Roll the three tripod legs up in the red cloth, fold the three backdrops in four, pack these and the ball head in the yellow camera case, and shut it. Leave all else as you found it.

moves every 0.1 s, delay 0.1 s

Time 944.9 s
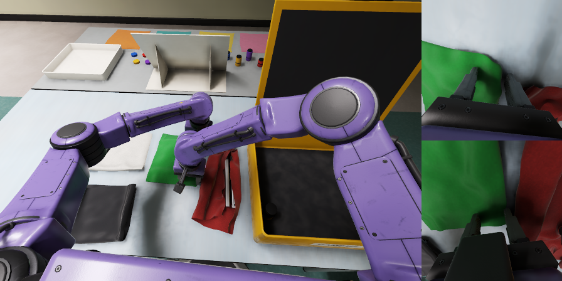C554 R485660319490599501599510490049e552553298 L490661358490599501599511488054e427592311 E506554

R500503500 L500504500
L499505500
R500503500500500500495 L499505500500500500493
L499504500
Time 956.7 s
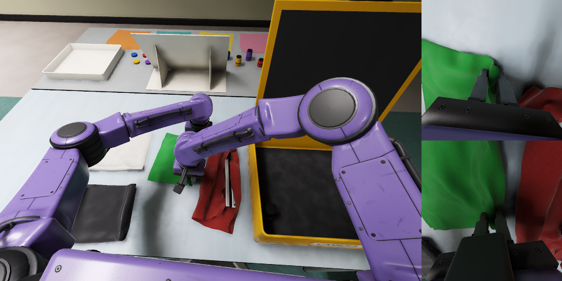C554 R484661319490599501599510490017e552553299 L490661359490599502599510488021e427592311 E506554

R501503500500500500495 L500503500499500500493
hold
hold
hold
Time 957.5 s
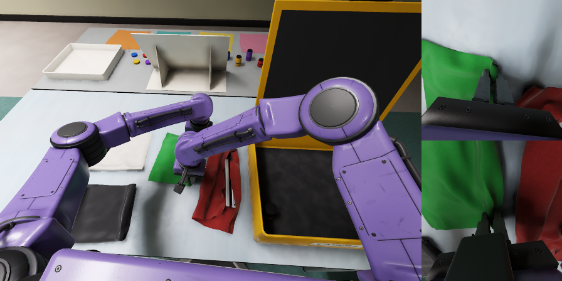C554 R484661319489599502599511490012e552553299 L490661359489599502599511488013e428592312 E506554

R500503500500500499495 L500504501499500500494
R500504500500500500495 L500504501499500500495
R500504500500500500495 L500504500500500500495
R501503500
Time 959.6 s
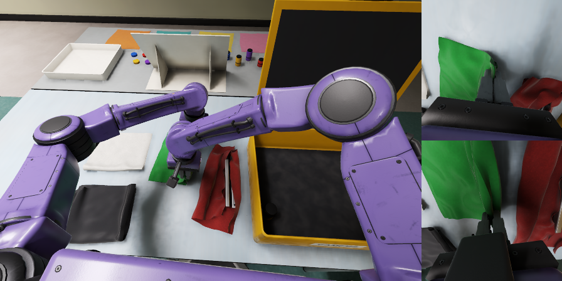C554 R481649319492600501599509492010e552548296 L486649358491600501599509490007e423587311 E506554

R486455499500495497500e497486493 L480455499500495497500
R492457499499492497500 L482457499499493497500
R500460500499489498500 L486459498499488498500
R506461500500485498500 L488461498499485498500
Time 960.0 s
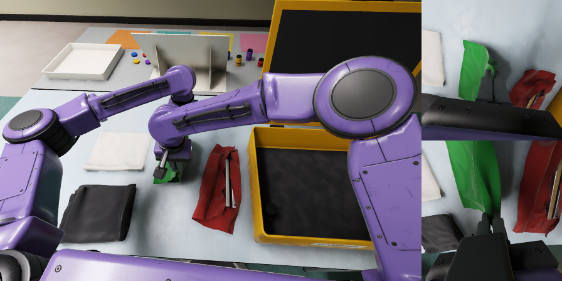C554 R477635319495600500600505498010e551543294 L480635358495600501600505496007e415580309 E506554

R512463500500482498500e509489497 L490462497500482498500e489480495
R516464499500481498500e520489497 L491464496500481498500
R519465499500481498500e524490498 L491465495500481498500
R522467499500481498500 L493468495500481498500
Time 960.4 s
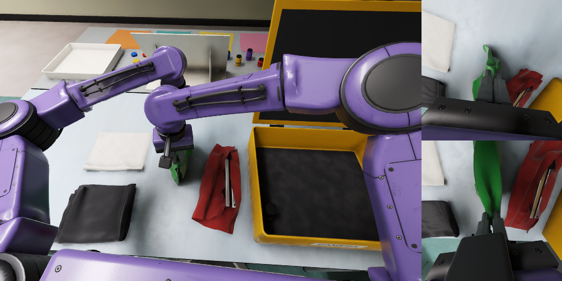C554 R481622319497600500598503518010e555538292 L476622357498600500599502516007e411572308 E506554

R524470499500481498500 L495471494500481499500
R525474499500481498500 L496473494500481499500
R524477500500481498500 L498476493499481499500
R525479500500481498500 L501478493499481499500
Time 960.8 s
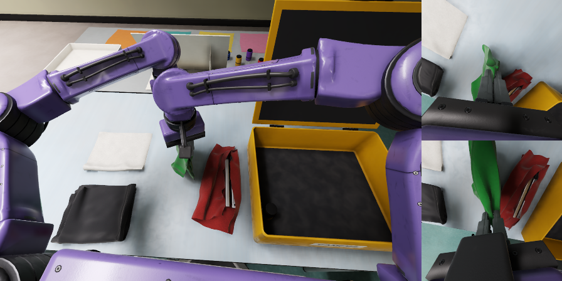C554 R488613319499600500592501539010e564535291 L475613355499600500593501536007e408566306 E506554

R526480501500482499500e527499498 L504481492499481500500e500487498
R528481502499482499500e530501498 L507481491500481500500
R531482503499481500500e532503498 L510482489500481500500
R532483504499481500500e532503496 L512482488500481500500
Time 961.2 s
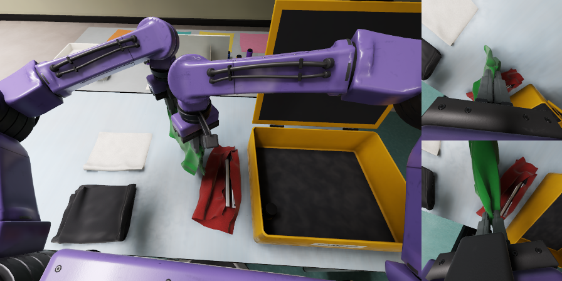C554 R497606319500600500582501557010e573534290 L476607353500600499583500556007e408562305 E506554

R534483505500481500500e533504495 L515483487500481500500
R535484505500481500500 L517483487500481500500
R537485506500481500500 L519484486499481500500
R538486507499481500500 L520486486499481500500
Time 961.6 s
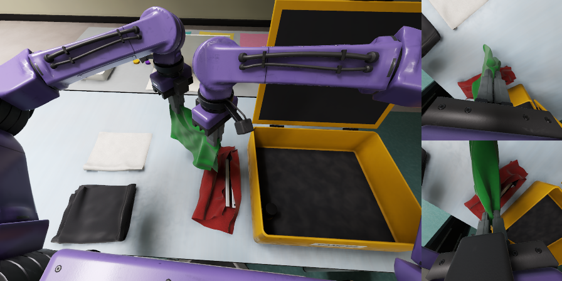C554 R508601321499600500568501574010e583535289 L481601349500600500569500572007e410556304 E506554

R538487507499481499500 L522487485499481500500
R538488507499482499500e530509492 L523488485500482500500
R538489507500482499500 L524489484500482500500
R539491507500481500500 L524490484500481500500
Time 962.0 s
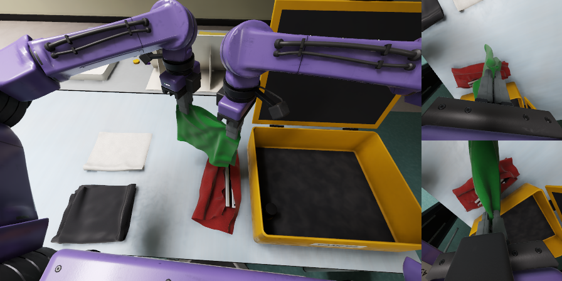C554 R520596323499600499551501586010e594537286 L488597344500600499553501585007e413550304 E506554

R539492508500481500500 L525492484500481500500
R539494507500481500500 L525493484500481500500e517487501
R538496507500482500500 L526495484499481500500
R537497506500481500500e524515490 L527496484499481500500
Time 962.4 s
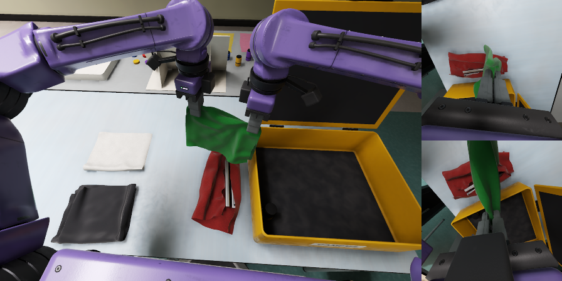C554 R533594325499600499531501595009e603541283 L496594339500600499533501594007e418545304 E506554

R537497506500481499500e522515490 L528497483500481500500
R537498506499481499500 L530498482500481500500
R538498507500482499500 L533498482500481500500
R538498507500482500500 L536498482500481500500
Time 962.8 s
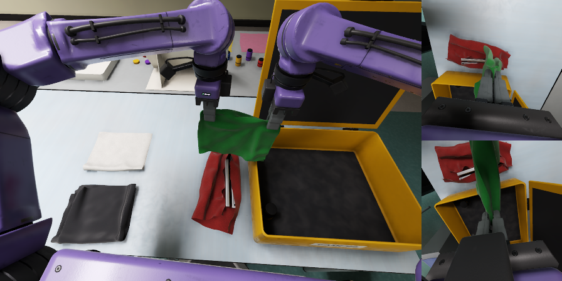C554 R545593327500600499510501600009e611545279 L505593333500600499512501599007e425540304 E506554

R539498507500482500500 L538498481500481500500e532487499
R539498507500481500500 L540498481500481500500
R539498507500481499500 L542498480500481499500
R539499507500481499500e515515489 L543498480500482499500
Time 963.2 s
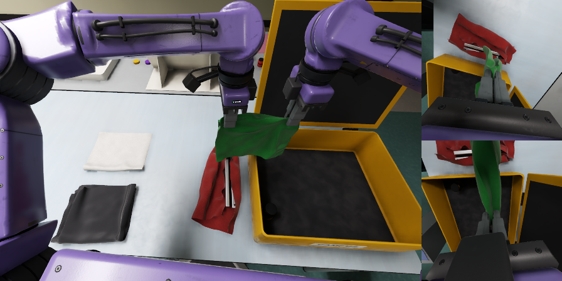C554 R557592330500600499489501599009e617549275 L517593327500600499491501600007e435536304 E506554

R537499506499483499500 L541499481500483499500
R533500505499485500500 L537499483500485500500
R525500504500489500500 L529500487500488500500
R517500503500492500500 L520500491500492500500
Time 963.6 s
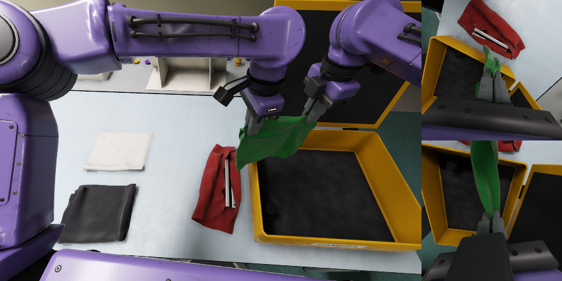C554 R569592332500600498470502595009e622553271 L530592321500600499472501596007e447532301 E506554

L510500495500495499500
R503499501 L504499498
Le499503502
hold
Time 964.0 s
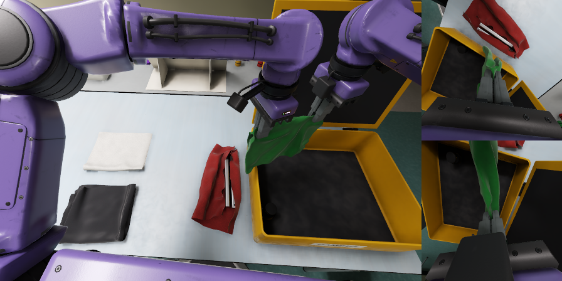C554 R572592332500600498465502594006e624555270 L534592320501600499466501594007e453530300 E506554

hold
hold
R500500500500499500500
B500500497
B500500485
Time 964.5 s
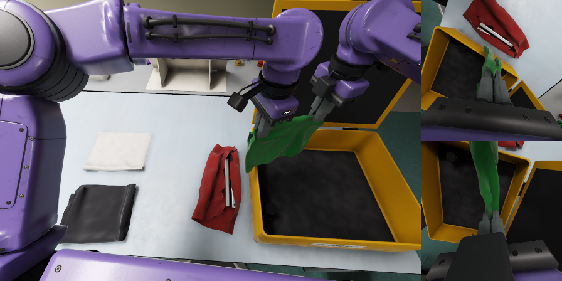C554 R572592332500600498465502594006e623555270 L534592320501600499466501594007e452531301 E506554

B500500468
R502500499 L501500499 B500500450
L503500498 B500500438
R503500498 B500500430
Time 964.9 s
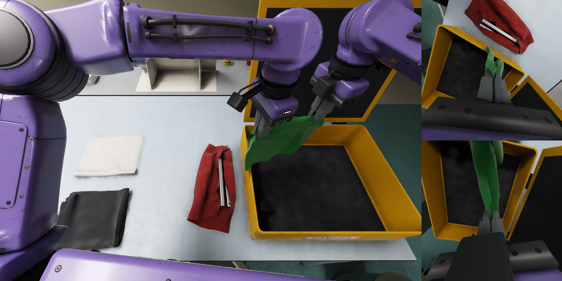C554 R572592332500600498464502593006e624555269 L535592319501600499466501594007e453531300 E506554

B500500429
B500500432
B500500442
R499499500500501500500 B500500455
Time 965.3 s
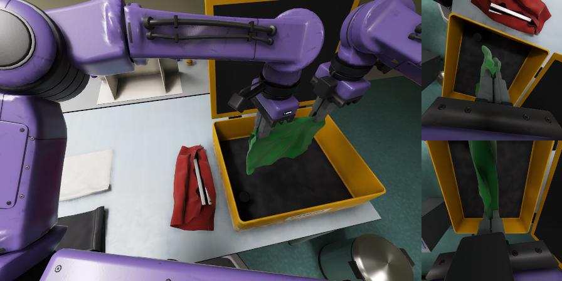C554 R572592332500600498464502593006e624555269 L535592319501600499466501594007e452531300 E506554

B500500473
R498499501 L498500501
R497500501 L497500501
hold
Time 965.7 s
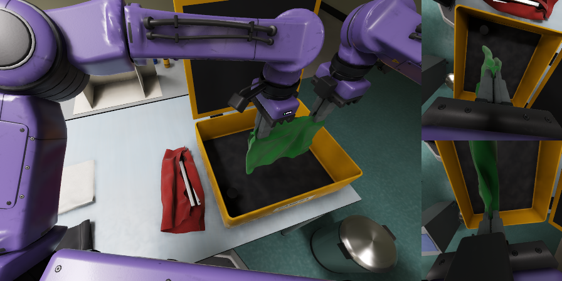C554 R572592332500600498465502594006e623555269 L535592319501600499466501594007e452531301 E506554

hold
hold
hold
hold
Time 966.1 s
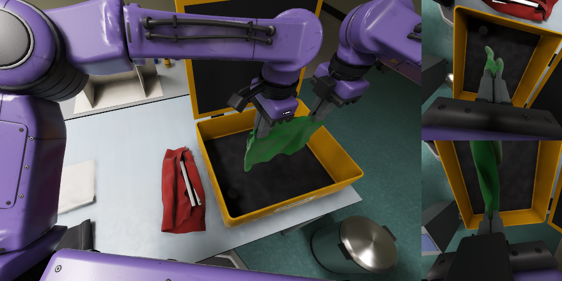C554 R572592332500600498465502594006e624555269 L534592319501600499466501594007e452531301 E506554

hold
hold
hold
hold
